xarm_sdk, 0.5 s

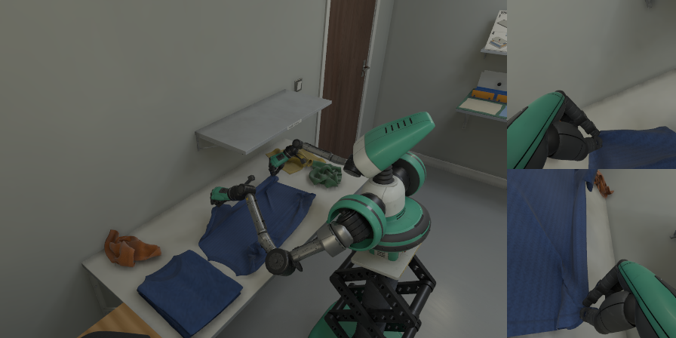R 719 -206 74, 34 -1 -94, 35 93 12, 0, tips 15 36 125, 18 51 126, 6 45 62, -10 43 56, -22 42 51. L 676 272 172, 37 0 -93, -90 -26 -36, 0, tips 15 -39 125, 17 -53 126, 6 -45 63, -10 -43 56, -22 -42 51. Base. Camera -305 1155 1170, 55 -64 -53, -77 -64 -2
right.set_servo_cartesian([719.1, -205.5, 74.3, 172.7, 18.4, 156.9])
right.set_gripper_position(0)
right.move_thumb(15.2, 35.8, 125.0)
right.move_index(17.5, 50.7, 125.5)
right.move_middle(6.4, 45.0, 62.3)
right.move_ring(-9.9, 43.3, 55.8)
right.move_little(-21.9, 41.8, 50.7)
left.set_servo_cartesian([675.9, 272.3, 172.0, -158.8, -5.5, -75.8])
left.set_gripper_position(0)
left.move_thumb(15.0, -38.9, 125.4)
left.move_index(16.5, -52.9, 126.0)
left.move_middle(6.3, -44.8, 62.9)
left.move_ring(-10.4, -43.1, 55.6)
left.move_little(-21.9, -41.9, 50.9)
base.move(0.0, 0.0, 0.0)

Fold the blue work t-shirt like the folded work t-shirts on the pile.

right.set_servo_cartesian([713.9, -206.2, 72.7, 172.4, 19.7, 156.8])
right.move_thumb(16.5, 57.0, 117.2)
right.move_index(20.0, 30.9, 116.2)
right.move_middle(6.4, 45.0, 62.2)
right.move_ring(-10.2, 42.8, 55.4)
right.move_little(-21.5, 41.8, 50.6)
left.set_servo_cartesian([665.9, 271.0, 166.5, -157.7, -5.6, -76.4])
left.move_thumb(17.2, -60.6, 117.4)
left.move_index(19.8, -32.1, 117.7)
left.move_middle(6.3, -44.6, 63.0)
left.move_ring(-10.6, -43.5, 55.4)
left.move_little(-21.5, -41.9, 50.9)
